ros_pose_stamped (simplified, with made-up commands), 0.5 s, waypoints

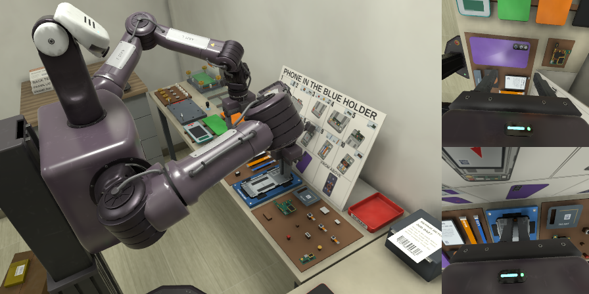R 551 -10 29, 0 0 -100, 0 -100 0, 11. L 527 223 97, 0 0 -100, 100 0 0, 81. Base. Camera 75 -651 723, 31 75 -58, 88 -45 -11
right_pose: {position: {x: 0.5511, y: -0.0099, z: 0.0292}, orientation: {x: 1.000, y: -0.001, z: 0.001, w: 0.002}}
right_gripper: {position: 0.0106}
left_pose: {position: {x: 0.5273, y: 0.2231, z: 0.0970}, orientation: {x: -0.708, y: -0.707, z: 0.002, w: 0.001}}
left_gripper: {position: 0.0810}
base: {forward: 0.0000, left: 0.0000, turn_left: 0.000}

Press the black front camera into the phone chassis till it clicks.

right_pose: {position: {x: 0.5508, y: -0.0100, z: 0.0365}, orientation: {x: 1.000, y: -0.001, z: 0.000, w: 0.002}}
right_gripper: {position: 0.0000}
left_pose: {position: {x: 0.5271, y: 0.2230, z: 0.0964}, orientation: {x: -0.708, y: -0.707, z: 0.002, w: 0.002}}
base: {forward: -0.0001, left: -0.0001, turn_left: 0.000}
